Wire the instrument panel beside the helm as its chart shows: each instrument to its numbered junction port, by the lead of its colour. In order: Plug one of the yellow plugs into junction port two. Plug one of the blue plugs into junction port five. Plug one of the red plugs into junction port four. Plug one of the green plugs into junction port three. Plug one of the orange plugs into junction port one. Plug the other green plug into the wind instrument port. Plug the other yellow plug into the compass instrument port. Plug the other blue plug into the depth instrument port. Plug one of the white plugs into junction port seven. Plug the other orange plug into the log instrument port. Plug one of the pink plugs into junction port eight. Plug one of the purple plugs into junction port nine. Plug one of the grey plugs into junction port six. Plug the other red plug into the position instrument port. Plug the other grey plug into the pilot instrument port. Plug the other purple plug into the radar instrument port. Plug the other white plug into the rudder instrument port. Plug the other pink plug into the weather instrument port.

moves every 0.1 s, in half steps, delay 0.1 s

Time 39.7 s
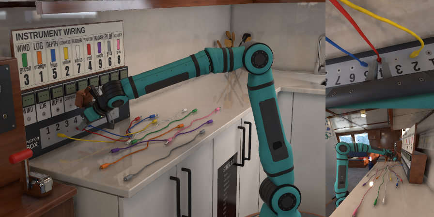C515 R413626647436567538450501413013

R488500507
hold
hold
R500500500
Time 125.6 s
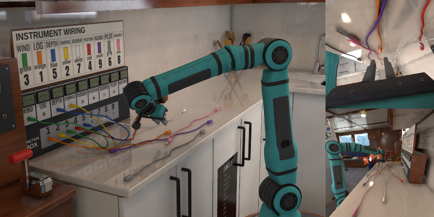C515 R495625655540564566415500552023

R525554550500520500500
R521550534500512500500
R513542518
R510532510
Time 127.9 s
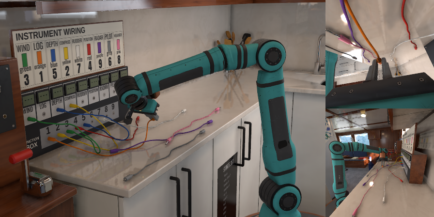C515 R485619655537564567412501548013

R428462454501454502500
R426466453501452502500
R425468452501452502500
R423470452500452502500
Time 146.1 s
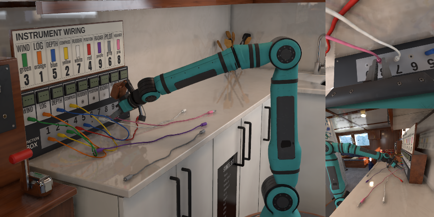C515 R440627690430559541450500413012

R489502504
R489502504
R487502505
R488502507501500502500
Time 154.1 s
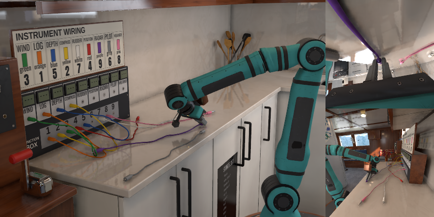C515 R540636691554564555428501570013

R536450560
R551460584
R564474603
R568482610503498500500
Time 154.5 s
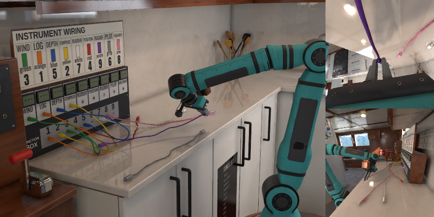C515 R545627700554565554428501570013

R571486612
R570486614
R562486618503494500500
R546486619503488500500
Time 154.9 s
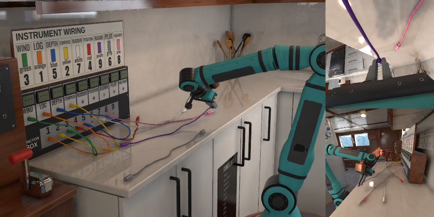C515 R556624720553565554428501570013

R505486612503476500500
R461488596503466500500
R423490561503458500500
R406492525503454500500
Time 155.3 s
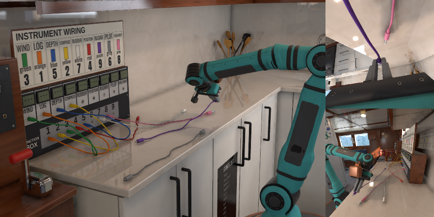C515 R559622739547565560421501561013

R401494490501452502500
R401496470501450502500
R405496458501450502500
R408498449501450502500
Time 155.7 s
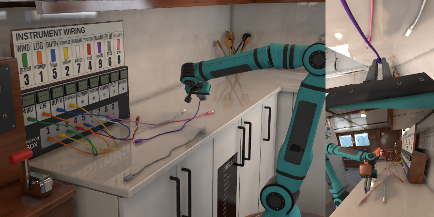C515 R542621741529564571407501538013

R409498447501450502500
R409500446498450500500
R408498447498452500500
R408498444498452502500
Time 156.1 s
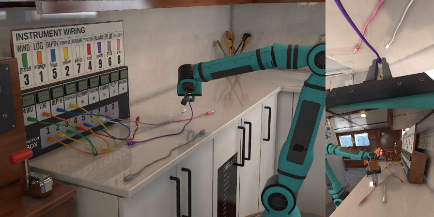C515 R527620733508564577400501509013

R409498444500452502500
R408498444500450502500
R408498445500450502500
R409498444500450502500
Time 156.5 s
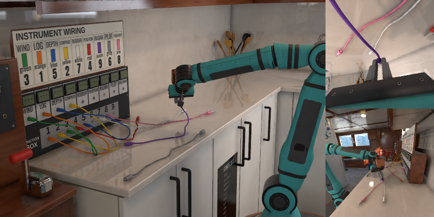C515 R511620724486564576402501481013

R410498443499450502500
R410498443499450502500
R409498443499450502500
R409498441499452502500
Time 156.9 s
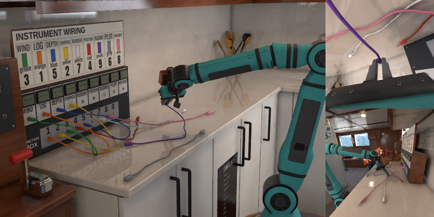C515 R495619715465564568411501454013

R409498441499452502500
R410498440499452502500
R403500438499452502500
R395502436500454500500
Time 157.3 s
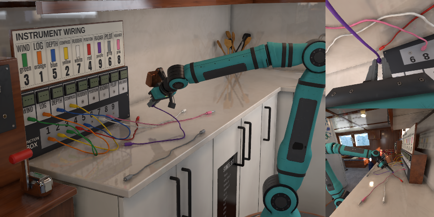C515 R479619706447564556428500431013

R388510442500460500500
R387520454498470501500
R403534480500482503500
R423540502499490503500
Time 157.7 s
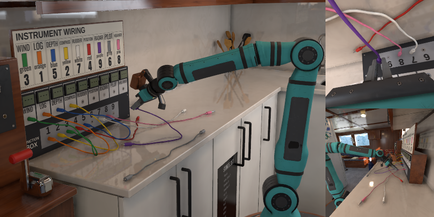C515 R460620697436564542446501416013

R446536514
R461524516
R479512508
R492506502
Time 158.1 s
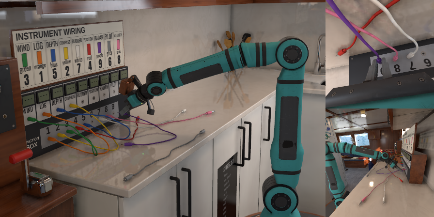C515 R449626699433564538450500413013

hold
hold
R500500500
R497500502
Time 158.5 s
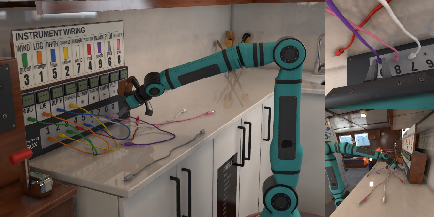C515 R447627699433564538450500413013

R493500504
R491502505
R491502505
R491500505
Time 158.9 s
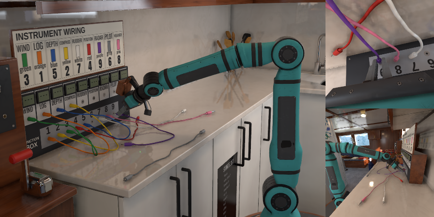C515 R446627700433564538450500413013

R493498504
R492498502
R490498503
R490500503
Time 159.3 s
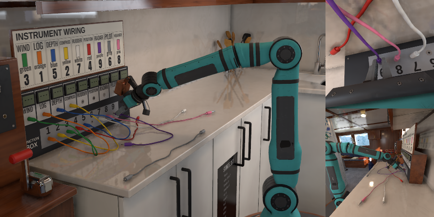C515 R444627701433564538450500413013

R490498503
R490498503
R489498504
R487498505
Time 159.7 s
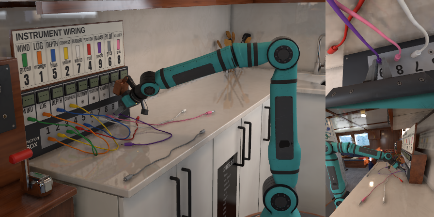C515 R443627702434565538450500414013

hold
R492498502
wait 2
R499498498
R501498497501500502514
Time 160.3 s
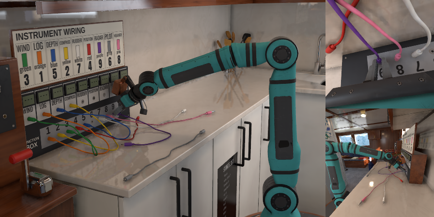C515 R442627703434565538450500413013

R501498497501500502510
hold
hold
hold
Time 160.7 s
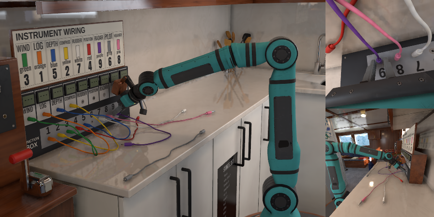C515 R441627703434564538450500414023

R503500498
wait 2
R513490490
R522480482
R536464467
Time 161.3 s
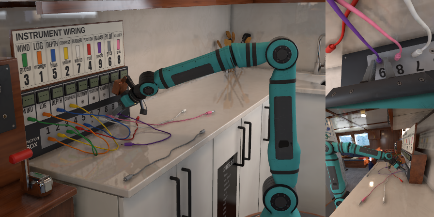C515 R442627703434564539450500413023

R545454453500498500500
R549446432500492500500
R548442412500486500500
R541444392500478500500
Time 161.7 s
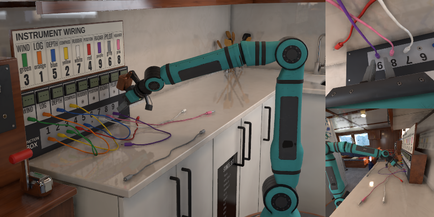C515 R449619696433564538451500413023

R532450381500468500500
R524456377500460500500
R520460376500454500500
R519464376500452500500
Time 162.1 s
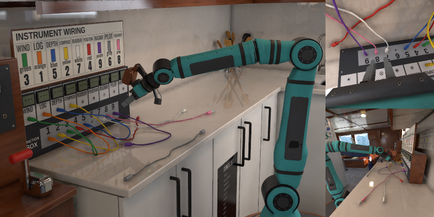C515 R455610677428564526466501406023

R518472374499452498500
R521486373498452498500
R521498370498452500500
R522512372498450500500
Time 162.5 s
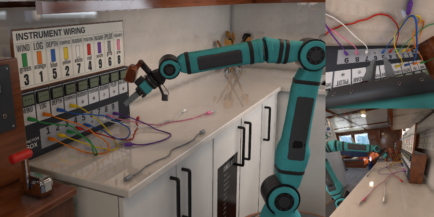C515 R458605656424564506494501400023

R521520372500450500500
R520528373500450500500
R520532374498452500500
R521532374498452500500
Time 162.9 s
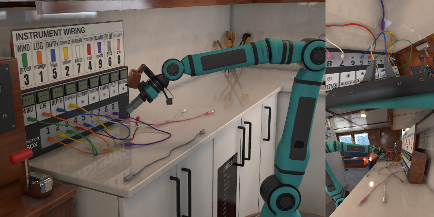C515 R461608635425564483523501403023

R522532375498452499500
R522532376500452500500
R523534376498452499500
R521534377498452499500
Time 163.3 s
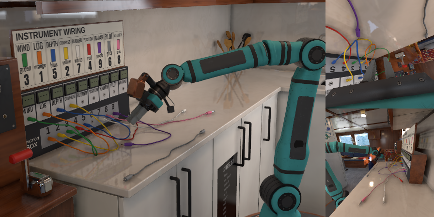C515 R465613614433564463549501413023

R522534376498450499500
R523534374500452500500
R522536373501454499500
R525536373499460499500
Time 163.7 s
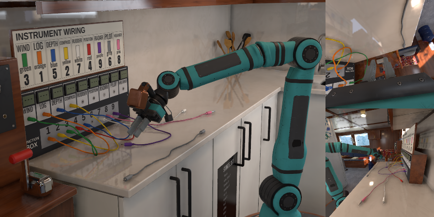C515 R468618593446564445572501430023

R521536377499466498500
R520532390499476498500
R517526407499484498500
R515520429
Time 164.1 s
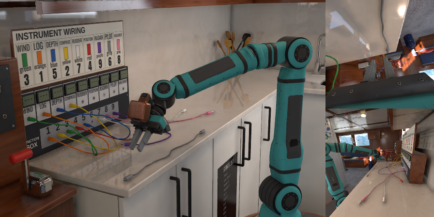C515 R472624572459564435585501447023

R511516449
R508510470
hold
hold
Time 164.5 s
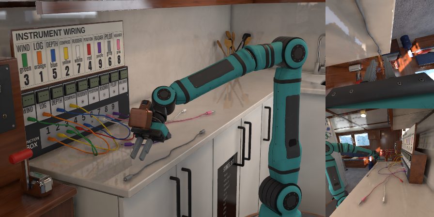C515 R474627562462564434587500450023

hold
R497508488
R490514478
R482526464503502501500
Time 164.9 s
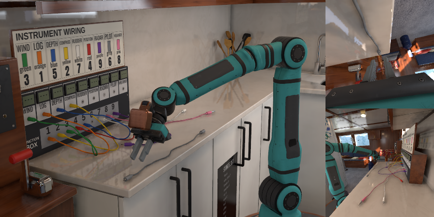C515 R473628561462564433587500450023

R477532456
R478540455
R480540458500502500500
R487538470
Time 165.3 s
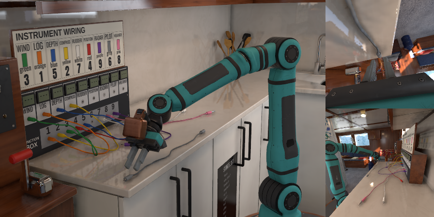C515 R469633554461565434586501449023

R493528483
R499518491
hold
hold
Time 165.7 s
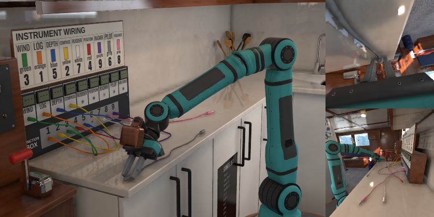C515 R467638551461564434586500449023

R503500498500500500477
hold
hold
hold
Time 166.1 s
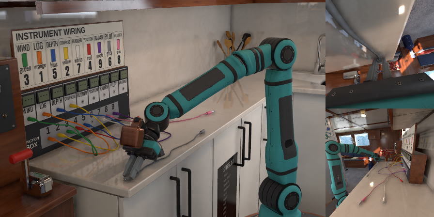C515 R467638551461564434586500449012

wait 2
R504486502
R505470509
R503448524
R499440540502504499500
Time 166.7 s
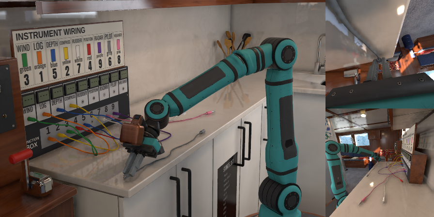C515 R467635552460564434586500449012

R489436567502510499500
R484438589500518500500
R475446607500528500500
R473454614501536502500
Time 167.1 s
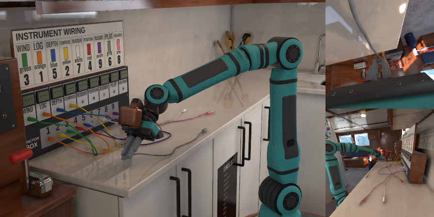C515 R465624564457564437582500443012

R469460614503544500500
R470464612503548500500
R470464609503550500500
R471464607501550501500
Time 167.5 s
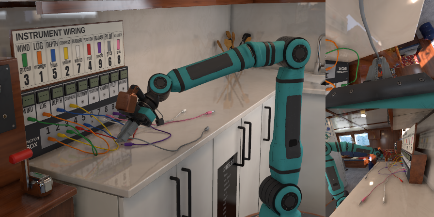C515 R459617584442564450565500424012

R472462608502550501500
R472462607502550501500
R471464608503548499500
R471464608502548501500
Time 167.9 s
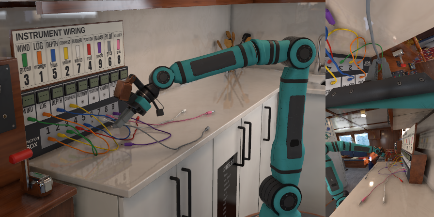C515 R453610604430564469541500409012

R473464610502550501500
R473464609502550501500
R473462609502550500500
R472464607502550500500
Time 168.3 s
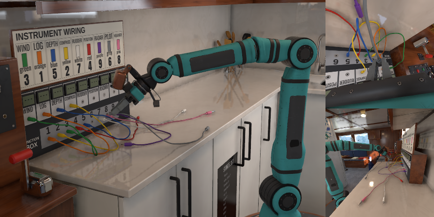C515 R448604624424565490513500401012

R473468610502550500500
R474478609502550500500
R472498610502548500500
R473524606502548502500
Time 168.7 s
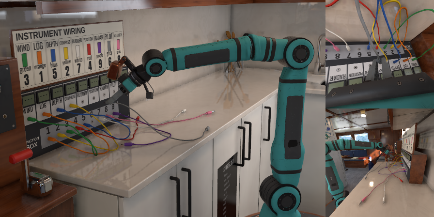C515 R443598643425565512484500401012

R476556595502546502500
R480586578502544501500
R481608553502536499500
R476614536502526499500
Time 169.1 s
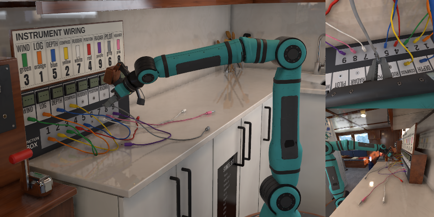C515 R438608660430564532458500409012

R465596528500516500500
R456570528500508500500
R457542525
R464524518
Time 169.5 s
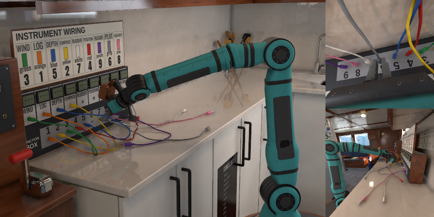C515 R432624666434564539450501414012

R480510509
hold
R500500500
hold
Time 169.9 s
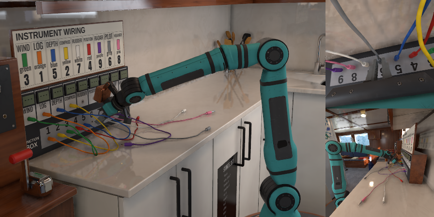C515 R428626668434564539450501414012

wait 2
R500502500
R497504502
R493504504
R492504502
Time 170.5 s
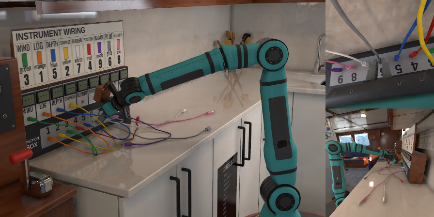C515 R427626668434564539450501414012

R492502502
R493502504
R491500505
R491500505
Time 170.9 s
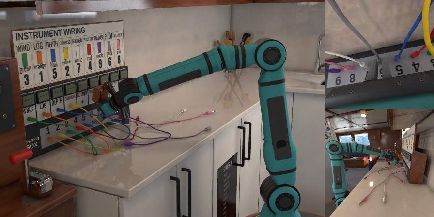C515 R425627669434564539450501414012

R491500505
R491500505
R490500506
R490500506
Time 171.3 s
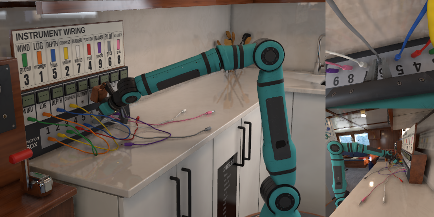C515 R424627670434565539449501414012

R490500506
R495500503
hold
hold
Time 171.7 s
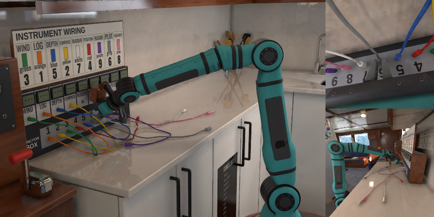C515 R423627671435565539450501414012

R500500500
R503500498501500502514
R503500498501500502511
hold
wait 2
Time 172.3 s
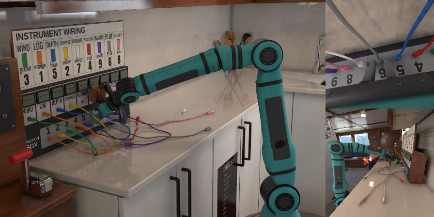C515 R422627671434564539449501414023

hold
hold
R512490493
R522480487500500500509
R536464479
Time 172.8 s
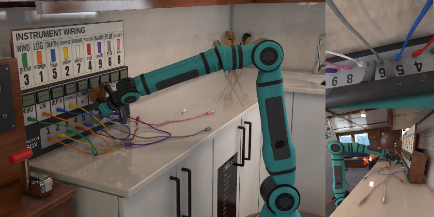C515 R423627671434564539450501414023

R545450474
R547428473
R546414480500504500500
R557426506500516500500
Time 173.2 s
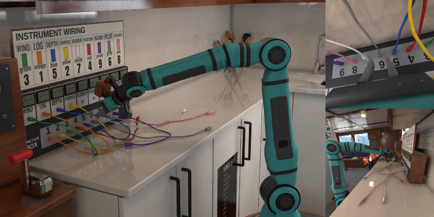C515 R429618667434564539449501414032

R569452534500528500500
R578484553500538500500
R577504559500542500500
R576516558500546500500
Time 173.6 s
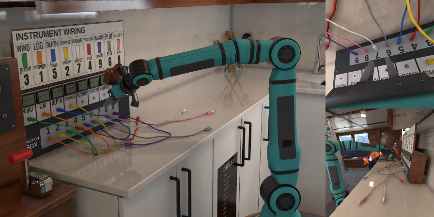C515 R440608671440564547438500421032

R575520557500546500500
R577520556500546500500
R575520556500546500500
R574522555500546500500
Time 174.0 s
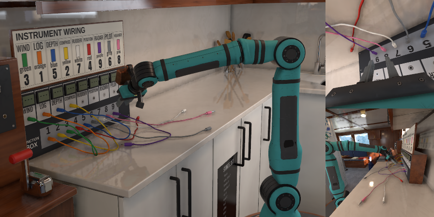C515 R453611681454564561420499440032

R569520552501542498500
R567520548501536498500
R561518544501528498500
R552514537500518500500
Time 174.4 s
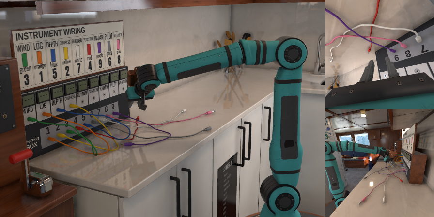C515 R465615691471564571408500462032

R539510527
R525506515
hold
hold
